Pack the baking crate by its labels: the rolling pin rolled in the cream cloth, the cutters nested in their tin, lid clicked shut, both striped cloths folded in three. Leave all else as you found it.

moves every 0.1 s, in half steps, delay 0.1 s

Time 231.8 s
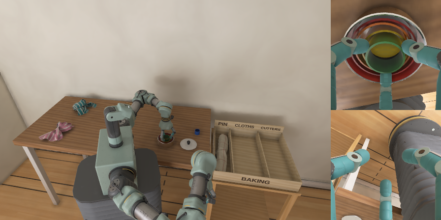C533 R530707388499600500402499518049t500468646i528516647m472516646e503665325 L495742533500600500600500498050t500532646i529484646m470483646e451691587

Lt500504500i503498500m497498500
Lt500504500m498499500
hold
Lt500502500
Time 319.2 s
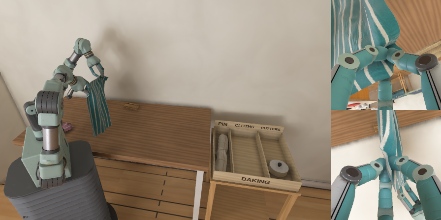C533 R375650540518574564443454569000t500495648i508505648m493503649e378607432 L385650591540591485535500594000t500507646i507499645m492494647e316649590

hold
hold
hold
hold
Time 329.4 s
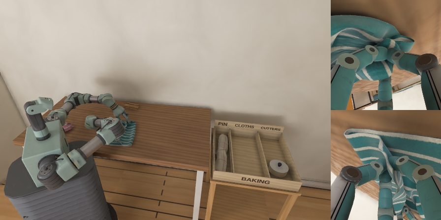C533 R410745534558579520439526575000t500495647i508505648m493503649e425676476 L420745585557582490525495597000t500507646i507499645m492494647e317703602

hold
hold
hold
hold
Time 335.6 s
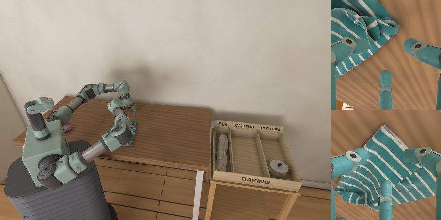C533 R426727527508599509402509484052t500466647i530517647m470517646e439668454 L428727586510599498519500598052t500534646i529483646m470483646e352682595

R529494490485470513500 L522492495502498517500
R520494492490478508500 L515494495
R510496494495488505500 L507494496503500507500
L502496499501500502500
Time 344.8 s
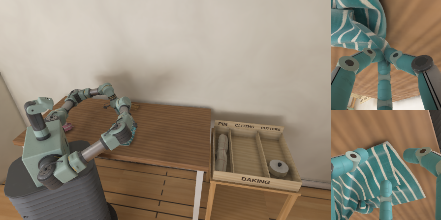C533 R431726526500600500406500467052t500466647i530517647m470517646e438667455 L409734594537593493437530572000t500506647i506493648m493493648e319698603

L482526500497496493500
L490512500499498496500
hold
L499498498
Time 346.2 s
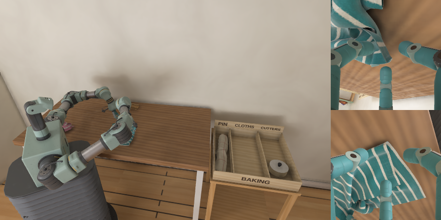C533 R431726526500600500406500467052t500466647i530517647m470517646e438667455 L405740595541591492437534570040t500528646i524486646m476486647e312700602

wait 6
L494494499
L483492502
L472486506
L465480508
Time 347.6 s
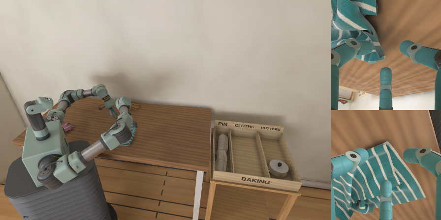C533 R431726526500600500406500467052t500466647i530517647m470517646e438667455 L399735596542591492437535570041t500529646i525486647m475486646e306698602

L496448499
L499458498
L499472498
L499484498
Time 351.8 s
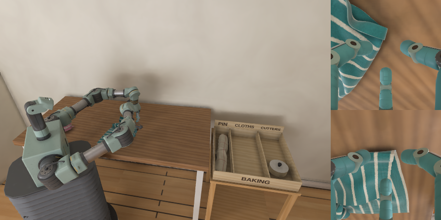C533 R432739530495600501424497435046t500469646i527515646m473516647e438675459 L434742588494600500542503591043t500530646i525486646m475486646e367687588

R503550505501476502500 L499538496
R500548502501486502500 L499532498
R500540500 L497522497
R499524498 L499510498
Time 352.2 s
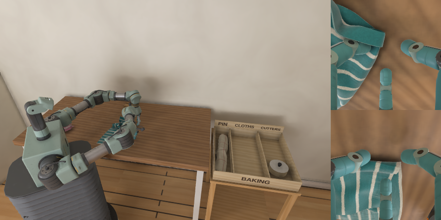C533 R433747532494600501435497424046t500469646i527515646m473516647e438681460 L435749588493600499543504590046t500531647i527484646m474485646e368691588

hold
L499498498
R499498498
hold
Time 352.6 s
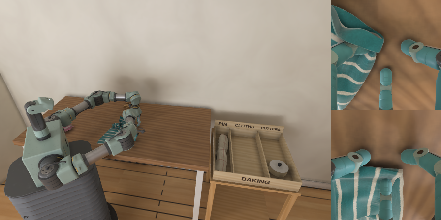C533 R433751532493600502435497424046t500469646i527515646m473516647e439683460 L435751588493600499543504590046t500531647i527484646m474485646e368692588

hold
L498496501
L498496508
L497496514
L498496518
L498496518
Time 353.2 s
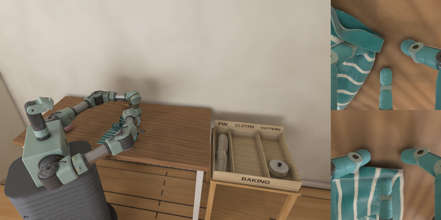C533 R433751532493600502435497424046t500469646i527515646m473516647e439683460 L435750589493600499543504590046t500531647i527484646m474485646e368692588

L497494520
L496496516
L498496510
hold
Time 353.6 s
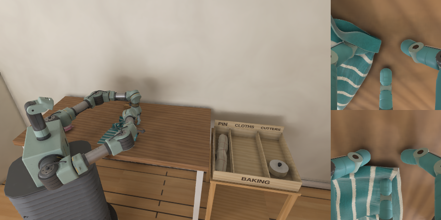C533 R433751532493600502435497424046t500469646i527515646m473516647e439683460 L434750593493600499543504590046t500531647i527484646m474485646e368691588

L498496500
hold
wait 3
R499492498
R500486502
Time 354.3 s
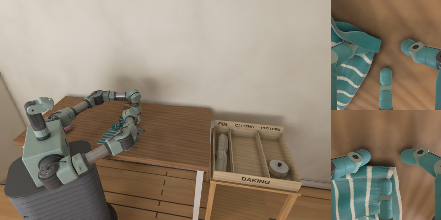C533 R433751532493600502435497424046t500469646i527515646m473516647e439683460 L434750594493600499543504590046t500531647i527484646m474485646e368691588

R502486511
R502490517
R503496521
R502502519
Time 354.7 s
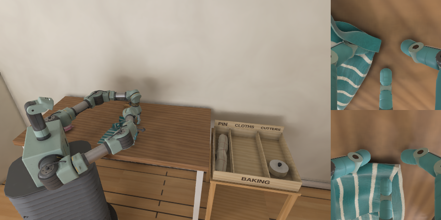C533 R433749534493600502435497424046t500469646i527515646m473516647e438683462 L434750594493600499543504590046t500531647i527484646m474485646e368691588

R501506513
R499508504
hold
hold
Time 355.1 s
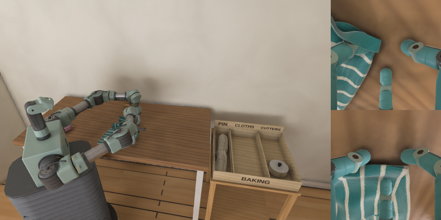C533 R434750536493600502435497424046t500469646i527515646m473516647e436683465 L434750594493600499543504590046t500531647i527484646m474485646e368691588

hold
Rt500504500i497499500m504497499 Lt500496500i497502500m503502500
R497498497i496498500m505497499 L497496497t500495500i496502500m504502500
Rt500504500 L495496497t500495500i496502500m504502500
R495498497t500504500i496498500m504498500 L493496494t500495500i496502500m504502500
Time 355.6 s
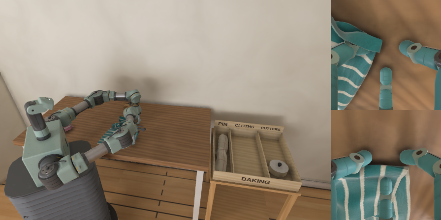C533 R434751536493600502435497424043t500471646i526515646m475514647e436684465 L434750594493600499543504590042t500529647i526485647m475486646e368691588

Rt500504500i496498500m504498500 L493498494t500495500i496503500m504502500
R494498499t500504500 Lt500495500i496503500m504502500
Rt500504500i496498500m504498500 L495498497t500495500i496503500m504502500
R494498499t500504500i496498500m504498500 L495496497t500495500i496502500m504502500
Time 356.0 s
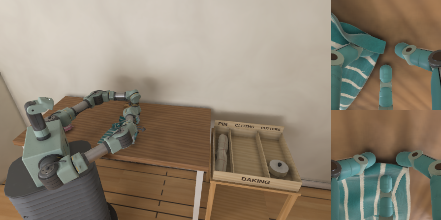C533 R433751536493600502435497424031t500476646i521512646m480512646e436684465 L434750593493600499543504590029t500521647i520488647m480488646e367691588

Rt500504500 L493496496t500495500i496502500m504502500
R495496497t500504500i496498500m504498500 L493496494t500495500i496502500m504502500
R494496499t500504500i496498500m504498500 L493498494t500495500i496503500m504503500
Rt500504500i496498500m504498500 Lt500495500i495503500m504503500
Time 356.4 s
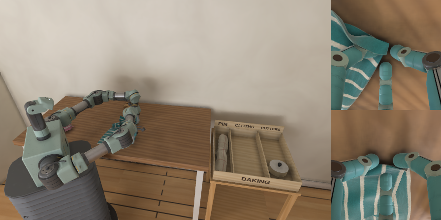C533 R433751537493600502435497424022t500481646i517510646m484509646e436684465 L433750593493600499543504590018t500515647i516491647m485491647e366691589

Rt500504500i496498500m504497500 L495498497t500495500i495503500m504503500
R497498497t500504500i496498500m504497500 L495496497t500495500i495503500m504502500
R495498497t500505500i496497500m504497500 L493496496t500495500i495503500m505502500
Rt500505500i496497500m505497500 L493498494t500494500i494504499m505502500
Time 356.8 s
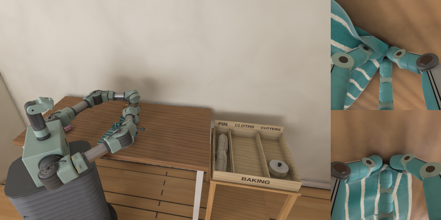C533 R432751537493600502435497424012t500486647i512507647m488507647e435684465 L432750593493600499543504590008t500509647i512493648m489494647e365691589

R494498499t500505500i496497500m505497500 Lt500494500i493505499m505503500
Rt500506499i495497499m506497499 L495500497t500493499i497502498m505503499
R496498499t500506499i494497499m507497499 L495500497t500498498m506504499
R496500499t500507499i493497498m504499498 L495502497m506504499
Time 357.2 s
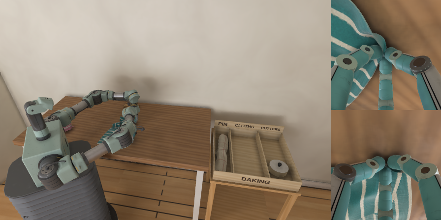C533 R432750537493600502435497424006t500490647i510505648m490505648e435684466 L431750593493600499543504590002t500506649i511492649m493496648e365691590

Rt500502499i496498498m505498498 Lt500497498i496504497m505503498
Rt500506497i491495495m510495495 L497500497t500491497i492506496m507504495
Rt500509495i487493492m515492492 Lt500488495i488508493m511506492
Rt500510495i485492492m516492492 Lt500488494i487509493m512507492
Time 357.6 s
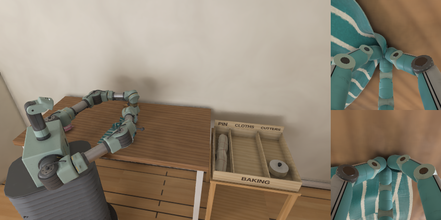C533 R431750537493600502435497424004t500492648i510505649m490505649e435684466 L431750592493600499543504590001t500507648i511493648m494497648e364691590

Rt500510495
Rm516492491
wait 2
Rt500513493i481490488m521489487 Lt500485492i482512489m517510488
R497500497t500516490i477488484m525487483 L497498497t500482490i479514486m521512485
R497494497 L497494497t500482489i478515485m521512484
R495488497 L497486497
R495480497 L496478499
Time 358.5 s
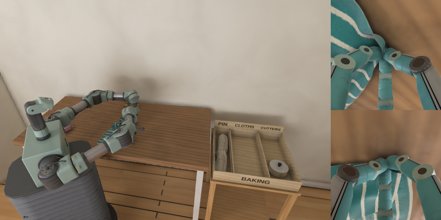C533 R431750537493600502435497424001t500495646i508504648m490504649e435684466 L431750592493600499543504590000t500505648i510492648m494496648e364691590

R495474497 L494470499
R495470497t500514492 L492468498
R495470497 L493468496
R495474497 L495472497
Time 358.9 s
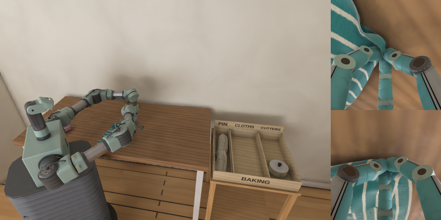C533 R431747537493600502435497424000t500495646i506503646m490504649e435681466 L430746593493600499543504590000t500505648i510492648m494496648e363689590

R494480499 L497478497
R497486497
hold
L499496498
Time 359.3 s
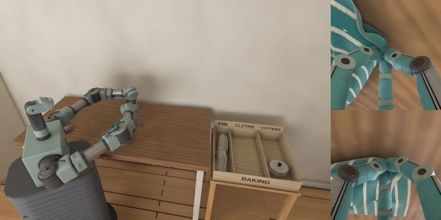C533 R430743537493600502435497424000t500495646i506503646m490504649e434679466 L430743593493600499543504590000t500505648i510492648m494496648e363687591

hold
hold
R495486497500500498500 L495484497500502498500
R489474495501500496500 L491472494501502496500
R481458492501502494500 L487456493501504494500
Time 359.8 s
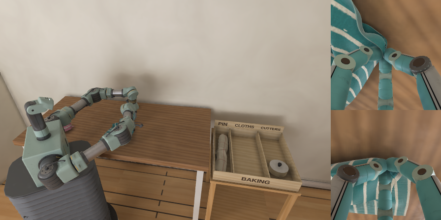C533 R430743537493600502435497424000t500495646i506503646m490504649e434679466 L430743593493600499543504590000t500505648i510492648m494496648e363687591

R476448490499502494500 L486446490500506492500
R476442490500502492500 L485440492500506492500
R476440490500502492500 L485438492500506492500
R476442490502502492500 L486438490500506492500
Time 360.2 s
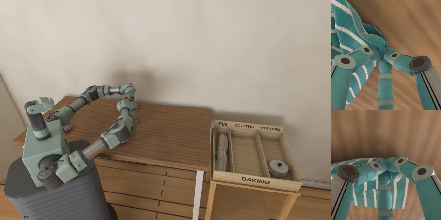C533 R427735536497600502434500425000t500495646i506503646m490504649e433673465 L428735592498600500546502589000t500505648i510492648m494496648e359683592

R476440490502502492500 L486438490500506492500
R476440490501502494500 L486438490500506492500
R475440492501502494500 L487438493502508492500
R476440490501502494500 L487438493502508492500
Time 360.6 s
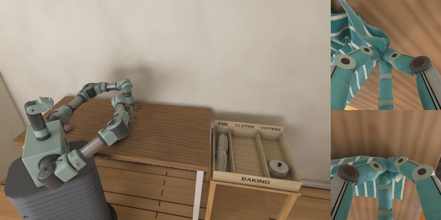C533 R423726535502600503434504425000t500495646i506503646m490504649e432665464 L426725591502600500549499587000t500505648i510492648m494496648e355678593

R478440491502502492500 L490438491500506492500
R481438492502502492500 L492436492500504492500
R483438492504502491500 L494438490500504490500
R485438492504502491500 L494436490500504490500
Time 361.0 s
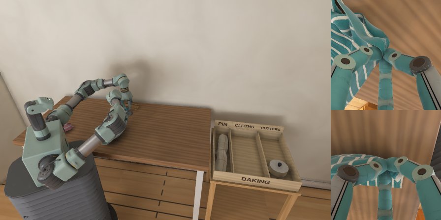C533 R420717534506600504433507426000t500495646i506503646m490504649e429658462 L424716590507600500552497585000t500505648i509492648m494496648e352673594

R488438491504502491500 L496438491500504490500
R490436491504502493500 L496436493500504490500
R490436491504502493500e483470494 L497436493502504490500
R490436491506502491500 L498438491502504490500
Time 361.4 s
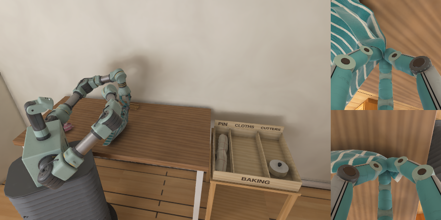C533 R418705534512599506433512427000t500495646i506503646m490504649e425650461 L424705589513599500554493584000t500505648i509492647m494496648e349669593

R489438493506502491500 L498438491502504490500
R490438491506500491500 L498438491500504490500
R492438492504500491500 L498436491500504490500
R492436492504500491500 L498436491500504492500
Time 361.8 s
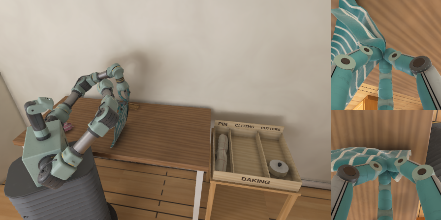C533 R416696533516598509432517428000t500495646i506503646m490504649e423644459 L424696588518598500555489583000t500505648i509492647m494496648e348664592

R491436494504502491500 L498436491502504492500
R489436493506502493500 L498436491502504490500
R490436491506502493500 L498438491500504490500
R490436491506502491500 L497438493500504490500
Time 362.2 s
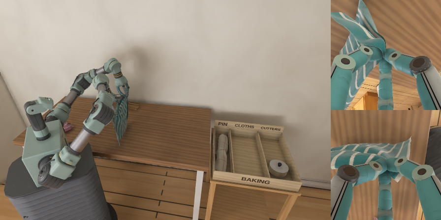C533 R415685532522597512433524429000t500495646i506503646m490504649e418638457 L424684587524597500557486581000t500505648i509492647m494496648e347659590

R492438492504502491500 L498440491500504490500
R491448494504502493500 L497448493502504492500
R493462494503500495500 L497462493501504494500
L499478496
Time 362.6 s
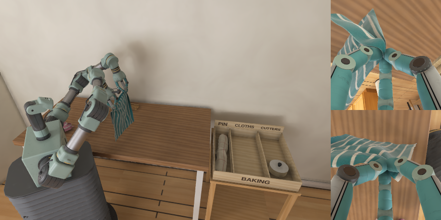C533 R414675532526596514434528431000t500495646i506503646m490504649e413632455 L424675587529596500557483580000t500505648i509492647m494496648e346654588

R499490496
hold
hold
hold
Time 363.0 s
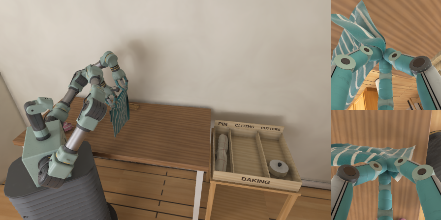C533 R414672531527595515434530431000t500495646i506503646m490504649e412631455 L424672586531595500558481579000t500505648i509492647m494496648e346653588

hold
hold
hold
hold
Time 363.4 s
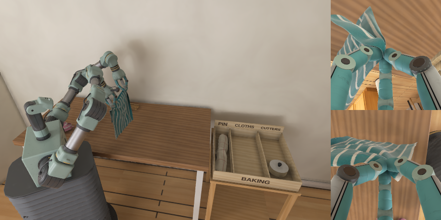C533 R414672531527595515434530431000t500495646i506503646m490504649e412631455 L424672586531595500558481579000t500505648i509492647m494496648e346653588

hold
hold
hold
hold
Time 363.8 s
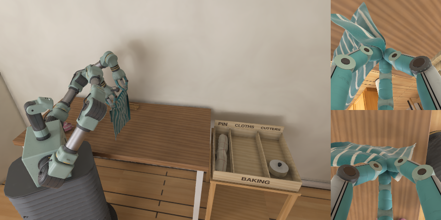C533 R414672531527595515434530431000t500495646i506503646m490504649e412631455 L424672586531595500558481579000t500505648i509492647m494496648e346653588

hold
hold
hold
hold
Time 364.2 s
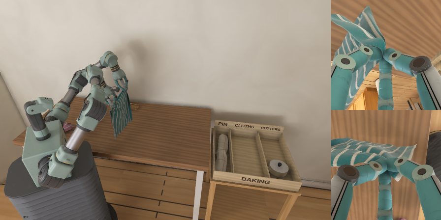C533 R414672531527595515434530431000t500495646i506503646m490504649e412631455 L424672586531595500558481579000t500505648i509492647m494496648e346653588

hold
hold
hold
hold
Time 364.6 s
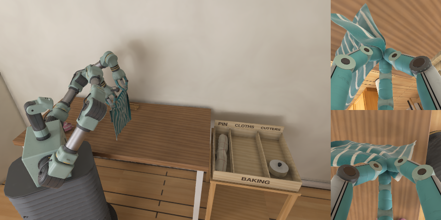C533 R414672531527595515434530431000t500495646i506503646m490504649e412631455 L424672586531595500558481579000t500505648i509492647m494496648e346653588

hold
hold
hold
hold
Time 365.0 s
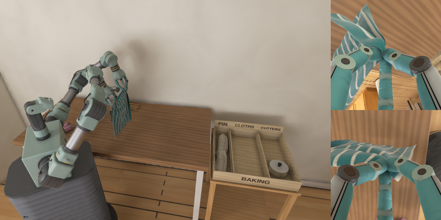C533 R414672531527595515434530431000t500495646i506503646m490504649e412631455 L424672586531595500558481579000t500505648i509492647m494496648e346653588

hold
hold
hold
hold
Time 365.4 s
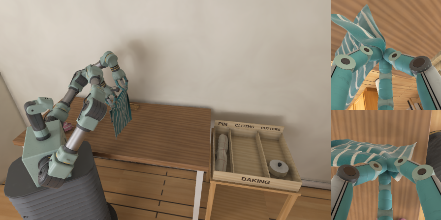C533 R414672531527595515434530431000t500495646i506503646m490504649e412631455 L424672586531595500558481579000t500505648i509492647m494496648e346653588

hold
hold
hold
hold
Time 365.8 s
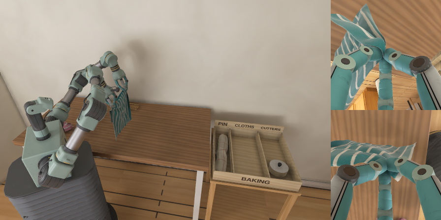C533 R414672531527595515434530431000t500495646i506503646m490504649e412631455 L424672586531595500558481579000t500505648i509492647m494496648e346653588

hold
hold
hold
R485498501501500502500 L484498500
R469500503503500507500 L469498503
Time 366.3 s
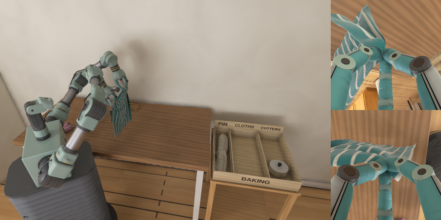C533 R414672531527595515434530431000t500495646i506503646m490504649e412631455 L424672586531595500558481579000t500505648i509492647m494496648e346653588

R449500507504500511500 L447500506
R436502510505498514500 L434500509
R430502510505498515500 L427502512
R428502510507498516500 L425502511
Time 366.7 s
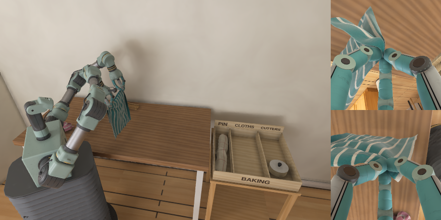C533 R408672532523596517433528431000t500495646i506503646m490504649e411631456 L419672587531595500558481579000t500505648i509492647m494496648e340654590

R428502508507498516500 L428502510
R428502508507498516500 L428502510
R428504510504498517500 L428500510
R430504510504498517500 L427502512
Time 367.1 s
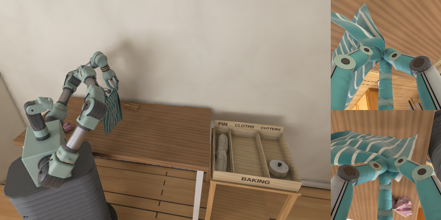C533 R395673535513597521432524431000t500495646i506503646m490504649e411633459 L405673590531595500558481579000t500505648i509492647m494496648e329657594

R432506509504498517500 L430504510
R439510508507498516500 L436510510
R456524504 L452522505
R475538500503500507500 L471536501
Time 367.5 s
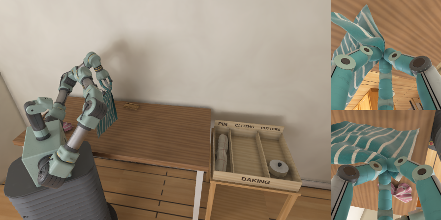C533 R384674537505597522430519431000t500495646i506503646m490504649e410635462 L394674592531595500558481579000t500505648i509492647m494496648e319660596

R499552498 L495550497
R516556493e537542509 L516556493
R533556491498500500500 L533556491500498502500
R544552488 L544552488
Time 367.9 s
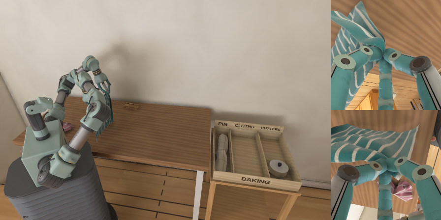C533 R380683538501597524430518431000t500495646i506503646m490504649e414640464 L390682592531595500558481579000t500505648i509492647m494496648e315666598

R550550487496498499500 L548548487500498502500
R551548485 L551546485e542526506
R550548487497500497500 L550546487500500502500
R550548487497500497500 L550548487
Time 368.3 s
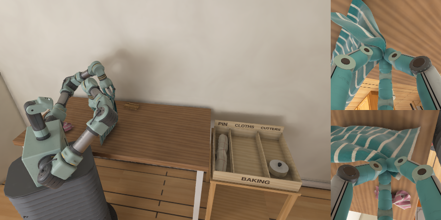C533 R389692536501598522430516430000t500495646i506503646m490504649e421646462 L398691591530596500558482580000t500505648i509492648m494496648e320669599

R550548487497500497500 L550548487500498502500
R550548487497500497500 L550546487
R550548487497500497500 L553546486500498502500
R552548488497500497500 L550548487
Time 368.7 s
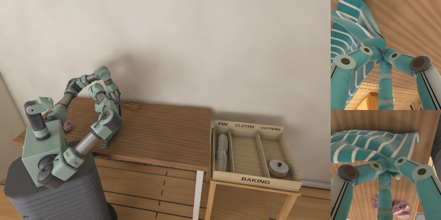C533 R397701534502598520431516430000t500495646i506503646m490504649e427651460 L407700589528596500557483580000t500505648i509492648m494496648e328673600

R550548487496500499500 L551548485
R550548487496500499500 L550548487500500502500
R550548487496500499500 L553546486
R550546487497500497500 L552548488501498502500
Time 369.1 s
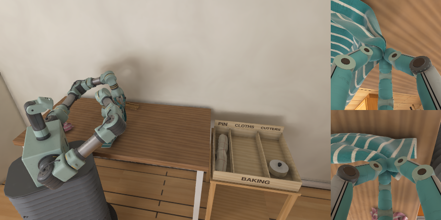C533 R405708533503598518431515430000t500495646i506503646m490504649e432656457 L415708588527596499557484580000t500505648i509492648m494496648e335676599

R551548485497500497500 L551548485
R550546487497500497500 L550548487
R550548487 L550546487500498502500
R552548488496500499500 L552546488
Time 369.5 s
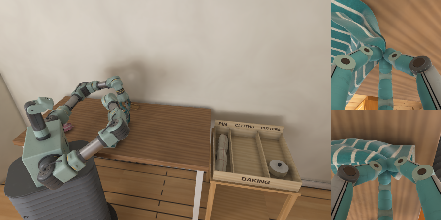C533 R414717531504599516431514429000t500495646i506503646m490504649e435661455 L424716586526597500557485581000t500505648i509492648m494496648e343680598

R552548488496500499500 L552546488
R550548487496498499500 L551548485500500502500
R550546487494498499500 L550546487501500502500
R550546487492498500500 L551546485501498504500
